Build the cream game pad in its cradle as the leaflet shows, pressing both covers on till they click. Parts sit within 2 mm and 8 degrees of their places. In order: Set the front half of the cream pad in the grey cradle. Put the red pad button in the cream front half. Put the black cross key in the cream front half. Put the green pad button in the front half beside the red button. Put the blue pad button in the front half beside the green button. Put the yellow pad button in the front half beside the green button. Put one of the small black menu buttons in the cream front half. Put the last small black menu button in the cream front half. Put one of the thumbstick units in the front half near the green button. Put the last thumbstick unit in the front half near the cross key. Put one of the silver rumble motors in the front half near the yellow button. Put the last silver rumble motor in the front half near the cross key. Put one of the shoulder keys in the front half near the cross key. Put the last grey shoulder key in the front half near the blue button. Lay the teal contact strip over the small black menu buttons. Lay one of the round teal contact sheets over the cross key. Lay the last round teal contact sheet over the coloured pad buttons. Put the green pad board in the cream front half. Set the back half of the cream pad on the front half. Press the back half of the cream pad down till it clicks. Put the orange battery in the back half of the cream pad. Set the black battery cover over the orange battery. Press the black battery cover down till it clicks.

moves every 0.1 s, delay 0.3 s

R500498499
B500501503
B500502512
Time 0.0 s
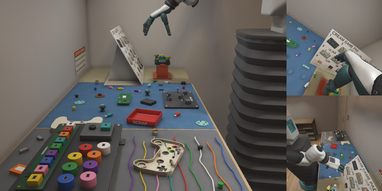C518 R519533590500600500401500514096t515488623i521606624m504606625r487607622l472604602e601432611

B499505526
B498507539
R500499497 B498510550
B497512560
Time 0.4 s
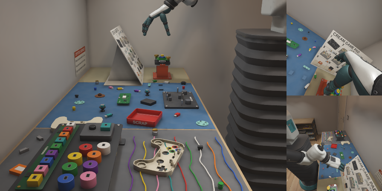C518 R518533589500600500401500513096t515488623i521606624m504606625r487607622l472604602e599432610

B497513568
B496514575
B496515579
B496516581
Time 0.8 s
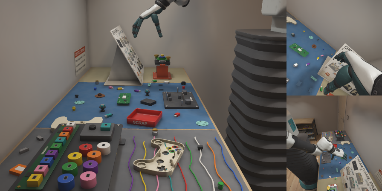C518 R505533565500600500400500497096t515488623i521606624m504606625r487607622l472604602e584432601

B497516581
B497515577
B497514572
B497512565
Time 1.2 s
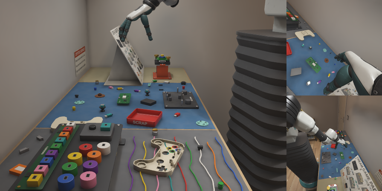C518 R494533530500600500403500474096t515488623i521606624m504606625r487607622l472604602e563432583

B497510556
B497509546
B498507535
B499504521
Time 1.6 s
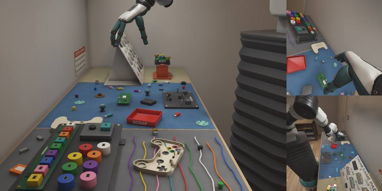C518 R491533499500600500410500457096t515488623i521606624m504606625r487607622l472604602e547432562

B500502510
B501502508
B502503518
B503505532
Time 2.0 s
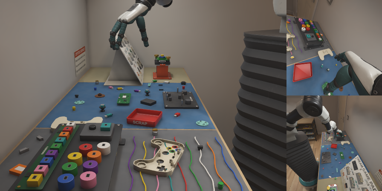C518 R492533482500600500415500447096t515488623i521606624m504606625r487607622l472604602e541432550

B504508545
B505511556
B506513565
B507514571
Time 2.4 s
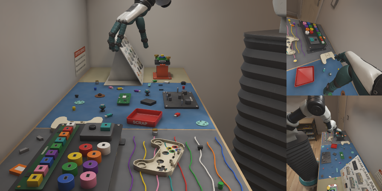C518 R492533474500600500417500443096t515488623i521606624m504606625r487607622l472604602e538432544

B507515578
B506515581
B506515581
B507515579
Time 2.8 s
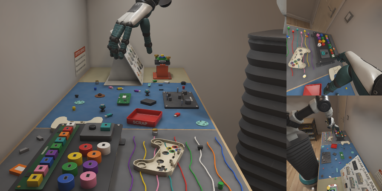C518 R497533438500600500431500428096t515488623i521606624m504606625r487607622l472604602e529432520

B507514574
B506513568
B505511559
B504509549
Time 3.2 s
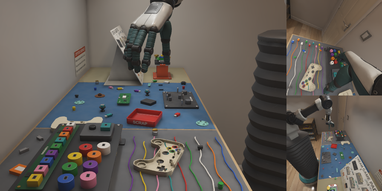C518 R511533401500600500449500414096t515488623i521606624m504606625r487607622l472604602e523432488

B503507537
B502504524
B501502511
hold
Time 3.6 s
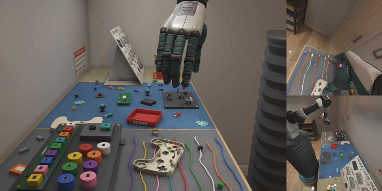C518 R526533377500600500464500407096t515488623i521606624m504606625r487607622l472604602e524432464

hold
hold
hold
hold
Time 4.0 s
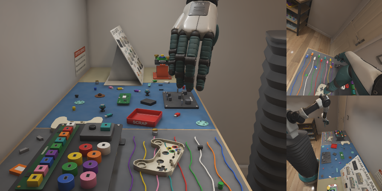C518 R529533373500600500467500406096t515488623i521606624m504606625r487607622l472604602e525432457

hold
Ri501500500r500494501l500499500
Ri502500500m501500500r500467498l502482507
Rm502500500r502438474l505451500
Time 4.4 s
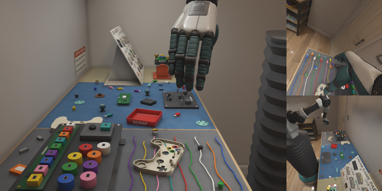C518 R529533373500600500467500406096t515488623i521606624m504606625r487607622l472604602e525432457

Ri502500500m502500500r502445453l507438474
Rr503470452l505457455
Rl503484459
Rl500499480
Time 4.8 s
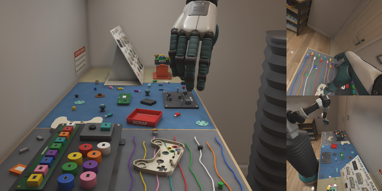C518 R529533373500600500467500406096t515488623i523605624m505606625r487555609l474568608e525432457

hold
Rr500500498l501500498
R500498500l501501499
R498497501500500501500r500500498
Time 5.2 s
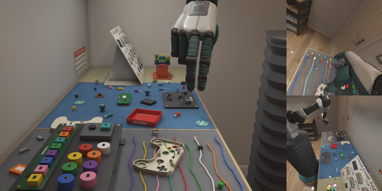C518 R529533373500600500467500406096t515488623i524605624m506606625r490540570l478538561e525432457

R495495501499500502500r500500498
R492493502499499503500
R489492502499499503500
R486491504499499504500r500501499
R484490504499499505500
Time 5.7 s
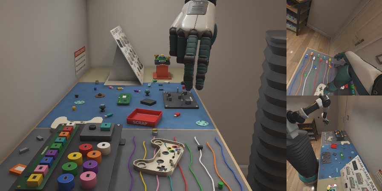C518 R528533374500600500467500406096t515488623i524605624m506606625r490540568l479539560e525433458

R482489505500498505500
R481489507500498505500
R480489508500497506500
R480490510500497506500
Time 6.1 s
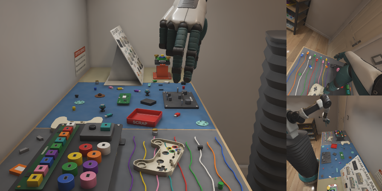C518 R523530374495600498468497405096t515488623i524605624m506606625r490540567l479539560e523435464

R479491511501497506500
R480492512501496505500
R482494512502495505500
R484495513502494505500
